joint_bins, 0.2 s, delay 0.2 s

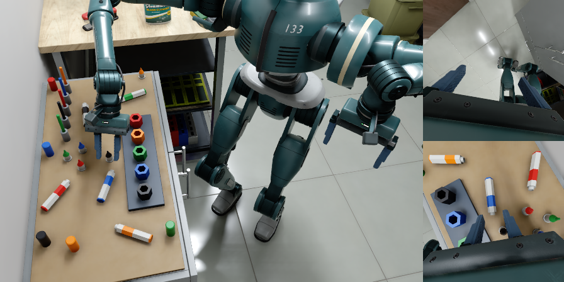R joints 100 57 -119 103 -103 43 23, 536 -252 83, 43 20 -88, 50 -87 4, 39. L joints -2 110 23 130 -61 92 -135, 298 320 277, 0 0 -100, 0 -100 0, 110. Torso joints 375. Base. Camera 938 322 939, -55 -33 -77, -55 83 4

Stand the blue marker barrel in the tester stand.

127 127 128 127 129 127 129 90 128 128 128 128 128 128 128 255 128 128 128 128
